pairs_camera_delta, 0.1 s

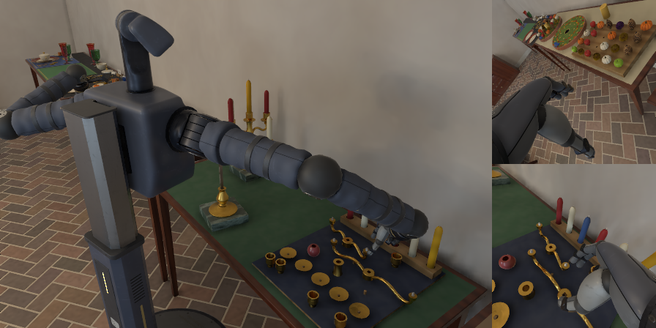R 380 237 1180, -35 73 59, 47 -41 78, 63, tips 15 8 124, 24 86 125, 6 86 125, -10 40 66, -22 39 60. L -627 -206 1652, 3 89 45, 19 44 -88, 96, tips 15 12 123, 21 -106 124, 4 -106 125, -13 -107 122, -28 -104 102. Camera 889, -3 -89 -45

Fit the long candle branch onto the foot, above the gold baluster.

R: position x=+0 y=+7 z=+4 rotation rx=-0.1 ry=+0.1 rz=-0.2 index index_x=+0 index_y=+0 index_z=+0 middle middle_x=+0 middle_y=+0 middle_z=+0 little little_x=+0 little_y=+0 little_z=+0 | L: position x=-1 y=+0 z=+0
